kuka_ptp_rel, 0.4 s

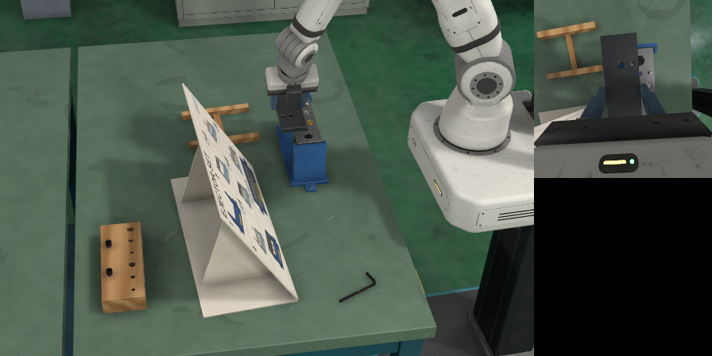R joints 18 24 132 -52 28 -58, 422 -203 990, -2 -38 -93, -100 5 1, 56. Torso joints 601. Base. Camera 807 1393 2195, -16 -74 -66, -98 20 1

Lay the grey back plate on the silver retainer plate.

PTP_REL {A1 -0.50, A2 -1.64, A3 4.45, A4 -4.10, A5 -1.48, A6 5.13}
GRIP(45.8)
